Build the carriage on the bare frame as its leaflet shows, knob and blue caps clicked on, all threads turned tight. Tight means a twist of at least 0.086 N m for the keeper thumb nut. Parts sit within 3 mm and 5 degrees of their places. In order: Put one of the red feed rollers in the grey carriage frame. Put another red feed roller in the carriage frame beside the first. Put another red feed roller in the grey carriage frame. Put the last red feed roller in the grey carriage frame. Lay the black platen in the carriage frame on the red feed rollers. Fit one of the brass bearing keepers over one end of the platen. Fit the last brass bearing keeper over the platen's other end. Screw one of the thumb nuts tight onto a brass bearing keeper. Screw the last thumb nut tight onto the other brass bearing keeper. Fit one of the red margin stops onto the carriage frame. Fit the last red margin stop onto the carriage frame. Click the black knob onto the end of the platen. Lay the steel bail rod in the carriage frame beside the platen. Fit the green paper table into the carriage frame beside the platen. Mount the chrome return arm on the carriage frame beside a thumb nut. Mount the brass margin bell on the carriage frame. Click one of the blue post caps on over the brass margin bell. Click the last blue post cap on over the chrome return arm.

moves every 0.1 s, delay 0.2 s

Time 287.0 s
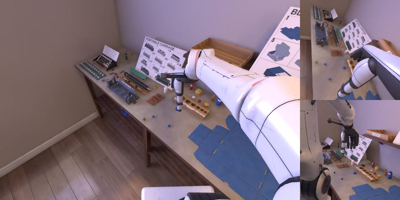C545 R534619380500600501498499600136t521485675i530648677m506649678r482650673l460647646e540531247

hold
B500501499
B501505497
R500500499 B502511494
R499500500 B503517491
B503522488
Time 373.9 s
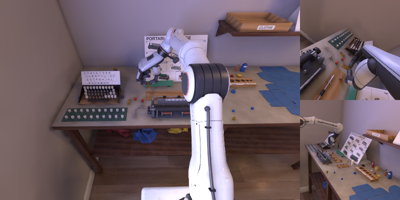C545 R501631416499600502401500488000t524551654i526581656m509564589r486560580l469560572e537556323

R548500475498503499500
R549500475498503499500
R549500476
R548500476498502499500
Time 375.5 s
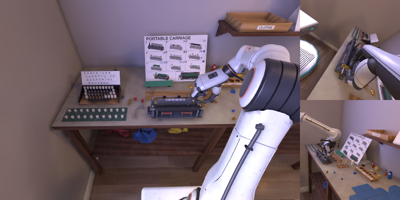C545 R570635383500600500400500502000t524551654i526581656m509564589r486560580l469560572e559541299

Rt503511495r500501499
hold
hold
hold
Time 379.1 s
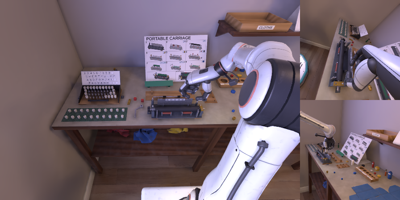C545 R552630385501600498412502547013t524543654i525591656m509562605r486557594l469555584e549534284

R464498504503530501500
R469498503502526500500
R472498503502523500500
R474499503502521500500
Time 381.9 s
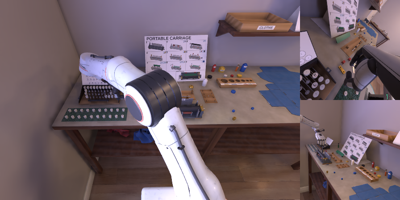C545 R469643397500600501596500527013t524543654i525591656m509562605r486557594l469555584e503552305

hold
hold
hold
hold
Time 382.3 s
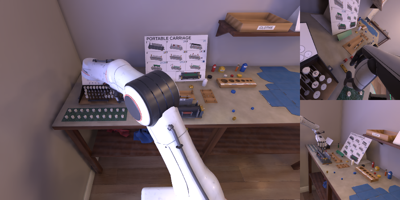C545 R470647398499600501596501527013t524543654i525591656m509562605r486557594l469555584e502553306

hold
R501498499
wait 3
R502511499500501500500
R502521499500502500500
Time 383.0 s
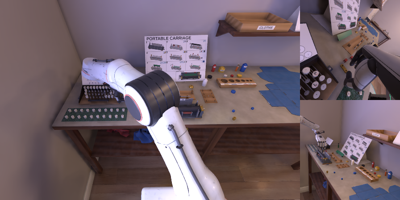C545 R470647398499600501596501527013t524543654i525591656m509562605r486557594l469555584e503553306

R501520499500502500500
R501511499
R501505499
hold
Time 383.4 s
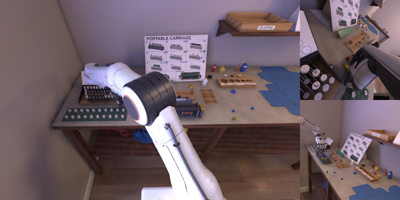C545 R470655398499600501597500525013t524543654i525591656m509562605r486557594l469555584e501555308

hold
Rt500505500i500496501
hold
hold
Rt500503500i500496501
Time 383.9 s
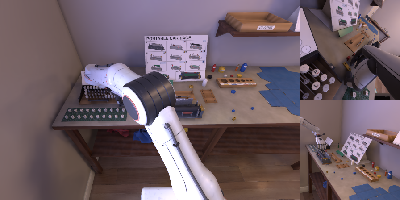C545 R470655398499600501597500525009t524545654i525589656m509562605r486557594l469555584e501555309

Ri500496501
Rt500502500i500496501
Rt500503500i500496501
Rt500503500i500499501
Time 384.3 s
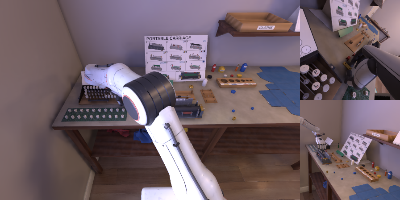C545 R470655398499600501597500525003t524549655i525584656m509562605r486557594l469555584e501555309

Rt500501499i500499500
Rt501505497i501495498m500500497r500500497l501501498
Rt502509495i502490495m500499495r500500496l501501496
Rt502510495i502489495r500500496
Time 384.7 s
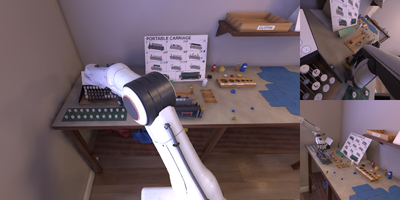C545 R470655398499600501597500525001t524551654i526583656m509562605r486557593l470556584e501555309

Rt502511495i502490496m500500495r500500496l501501496
Rm500500495r500500496l501501497
Rr500500496l501501497
Rm500500496r499501496l500501497
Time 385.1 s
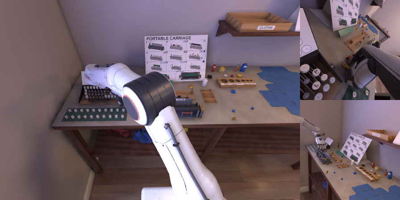C545 R470655398499600501597501525000t524551654i527581655m509562598r486557588l470557578e501555309

Rm500500496r499501496l500501497
R501499499
R501496499m500501496r500501496l500501497
R501484499
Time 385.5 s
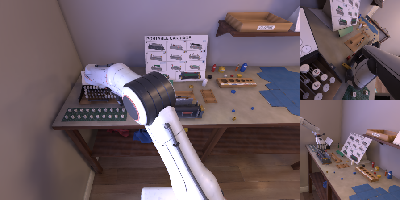C545 R470655398499600501597501525000t524551654i527581655m509562593r486558583l470558575e501555309

R501465499t502512495i501489495r500502498l500501498
R503454497500495500500m500502498r499502499
R507455496500486500500
R511464495500475500500
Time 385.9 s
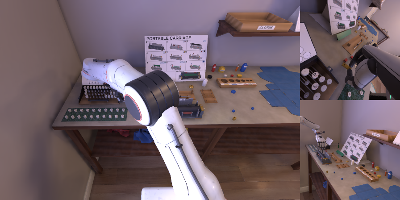C545 R470645397499600501597501526000t524551654i526581656m509563590r486559580l469560573e502553307

R515478493500467500500
R517489491500463500500
R517494491501462500500
R517497491501461500500
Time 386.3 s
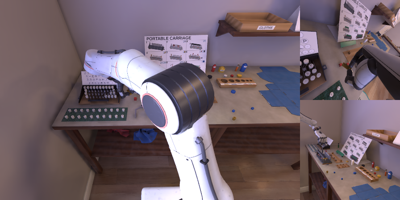C545 R475633395499600500578501563000t524551655i526581656m509565589r485560580l469560572e513542295

R517499491501461501500
R516499492501464501500
R514499493500469501500
R513499493500472501500
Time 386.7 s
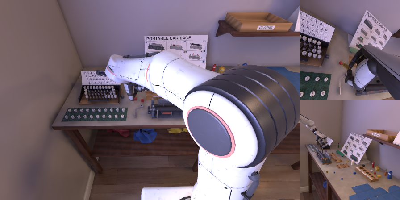C545 R482632392499600500530500595000t524551655i526581656m509565589r485560580l469560572e528533279

R512499495500476501500
R511499496500479501500
R509500496500481502500
R508499496500483502500
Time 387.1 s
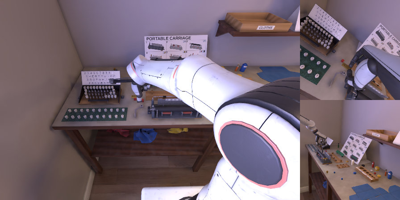C545 R487632390500600500489500599000t524551655i526581656m509565589r485560580l469560572e535531270

R508499497500484501500
R508499497500483501500
R509500496500483501500
R509500496500482501500t503513494r500501499
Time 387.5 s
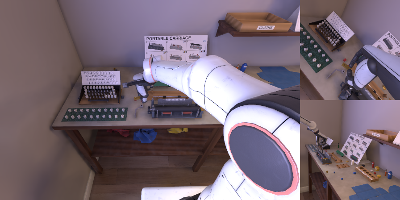C545 R490632388499600500463499593000t524551655i526581656m509565589r485560580l469560572e538530268

R509499496499481501500
R509499496499480500500
R510500496499477500500
R511500495499474501500
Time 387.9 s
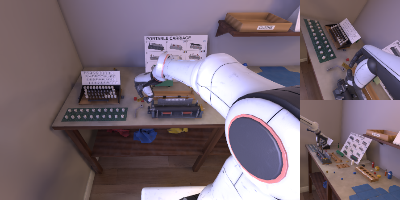C545 R494631387499600500439499579000t524551655i526581656m509565589r486561579l469560572e538530269

R512500495499471501500
R514501493499467501500
R516503492499463500500
R517507493498463500500
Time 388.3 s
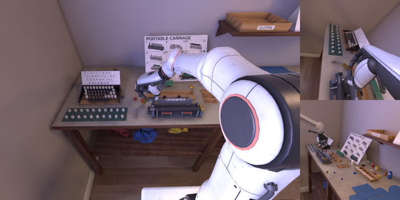C545 R498632385500600501412499547000t524551655i526581656m509565589r486561579l469560572e539531276

R516510493498466500500
R510508496498480500500
hold
R501500498498499499500
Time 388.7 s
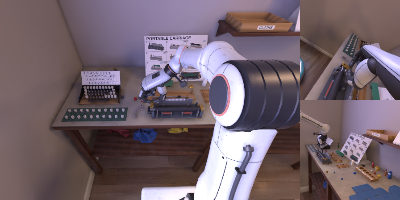C545 R504635382499600501400499498000t524551655i526581656m509565589r486561579l469560572e540535289

hold
hold
hold
hold
R500500499
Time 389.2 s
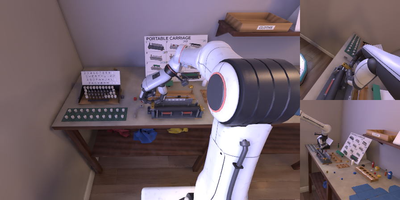C545 R505635382500600499400500496000t524551655i526581656m509565589r486561579l469560572e540536292

R500500498
hold
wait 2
R501502499500496500500
R501505499501493500500
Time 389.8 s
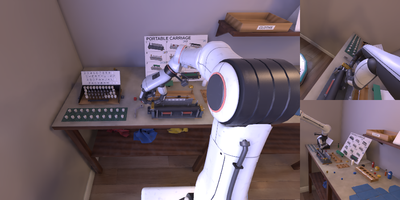C545 R505635381500600499400500496000t524551655i526581656m509565589r486561579l469560572e540536292

R501507499
R501506499
R501505499
R501504499
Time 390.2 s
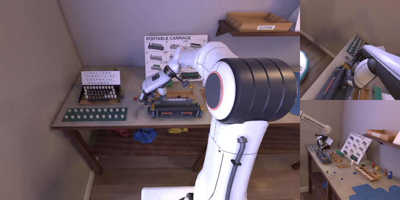C545 R505637381500600500401500490000t524551655i526581656m509565589r486561579l469560572e539537294

R500502499
hold
hold
R501500498t502507497i501495498
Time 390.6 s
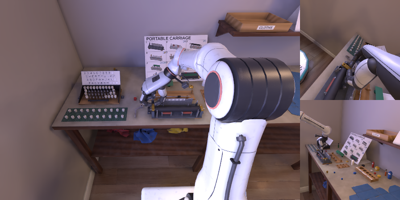C545 R505639382500600500401500490000t524551655i526581656m509565589r486561579l469560572e539537295

R501499498500499499500t499500500i500499500
Rt500499500i500501500
R500499499500500500500t500498500i500502500
Rt500497500i500503500
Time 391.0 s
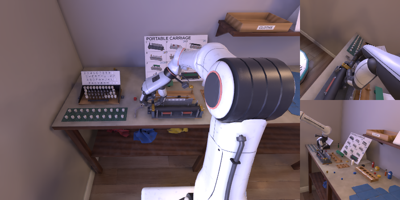C545 R505639381500600500401500489000t525551655i526581656m509565589r486561579l469560572e539537294

R501497499t500496500i500503500m500500501r500500501l500500501
R501493499t500494500i499506500m500499507r500496504l500500504
R500488499t500496500m500497510r500497509l500498505
R500485499i499504501m500497511r500499506l501496508
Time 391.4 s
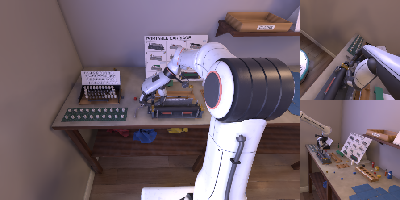C545 R505639381500600500401500489005t524548655i526584656m509565589r486561580l469560572e539537294

R500486499m500500508r500500504l501498505
R501491500m500500503r500500503l500500504
Rm499500503l501500502
Rm499500503r500500503l501500502
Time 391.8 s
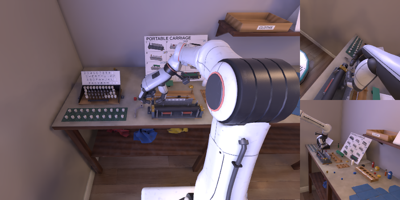C545 R505633381501600500401501489010t524544655i525589657m509561601r486558588l469556580e539536292

Rr500500503
R504499498500501500500t500498500i500502500r500500503l500499502
R523499496500509500500r500500503
R544499495500517500500m500500501l501499501
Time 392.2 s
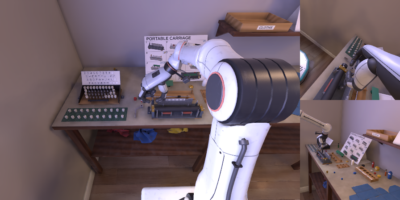C545 R505633382500600500401500489011t524544655i525590657m509562604r486557591l470557583e539536293

R555499494501520500500
R555500493500520500500
R555500493500520500500
R553500494500520499500
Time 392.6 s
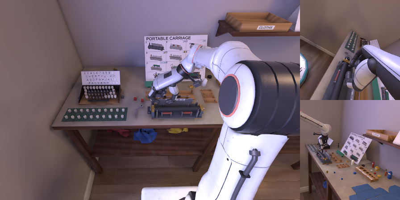C545 R524633380500600500401500514013t524542655i525591657m509562605r486557594l470555584e544533283

R554500494500520498500
R554499494500519499500
R554499494500520499500
R553500494500520498500
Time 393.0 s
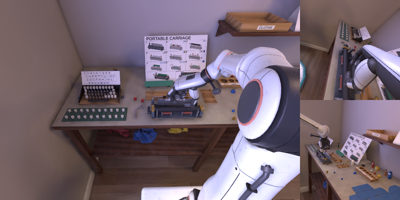C545 R547633377499600500410499544013t524542655i525591657m509562605r486557594l470555584e547532277

R554500494500520498500
R554500494500520498500
R555499494500520498500
R554499494500520498500
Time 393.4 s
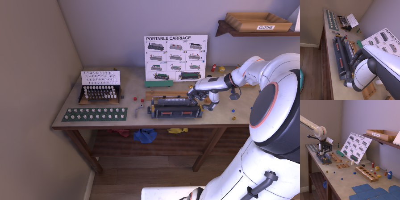C545 R571633375499600500427499569013t524542655i525591657m509562605r486557594l470555584e549532274

R553500495500520499500
R553500495500520498500
R553500495500519498500
R551502495500519498500
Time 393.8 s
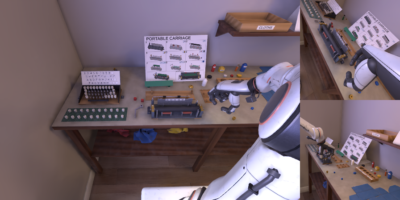C545 R592633373499600500449499586013t524542655i525591657m509562605r486557594l470555584e552532274

R544512495500516498500
R532522497501512498500
R518529499500507498500
R506529499500503498500
